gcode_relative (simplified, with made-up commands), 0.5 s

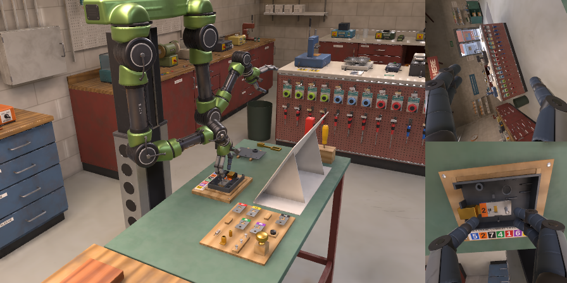R 231 150 948, 0 0 -100, 0 -100 0, 60, tips 0 -39 145, 12 38 147, -12 38 147. L 233 659 1267, 48 82 -32, -35 -15 -92, 120, tips 0 69 145, 12 -68 147, -12 -68 147. Base. Camera 1015 -1283 1760, -47 80 -38, 87 50 -3

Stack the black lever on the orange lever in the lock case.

T1 G91 G1 X52.0 Y-31.6 Z11.4 A-0.3 B-0.7 C-0.5 S62.9
T1 M100 (thumb) 0.0 -1.0 0.0
T1 M100 (index) 0.0 1.7 -0.1
T1 M100 (middle) 0.0 1.7 -0.1
